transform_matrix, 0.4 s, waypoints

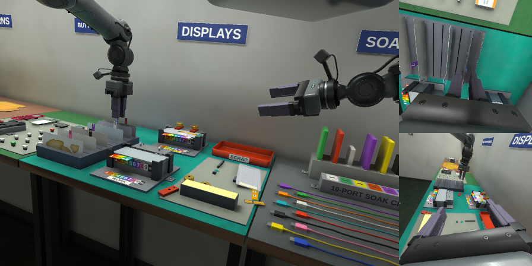R 173 -89 250, 69 68 -26, 72 -58 38, 94. L 527 318 117, -2 1 -100, 83 -55 -2, 20. Base. Camera -428 224 316, 94 -22 -25, -19 -98 10
right matrix: -0.107 0.719 0.686 0.173 0.451 -0.580 0.678 -0.089 0.886 0.382 -0.262 0.250; gripper: 0.094
left matrix: 0.554 0.832 -0.020 0.527 0.832 -0.554 0.014 0.318 0.001 -0.024 -1.000 0.117; gripper: 0.020
base: 0.000 0.000 0.000

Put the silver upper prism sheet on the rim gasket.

right matrix: -0.106 0.720 0.686 0.173 0.450 -0.580 0.679 -0.089 0.886 0.381 -0.263 0.250
left matrix: 0.555 0.830 -0.053 0.527 0.832 -0.554 0.037 0.319 0.001 -0.065 -0.998 0.093
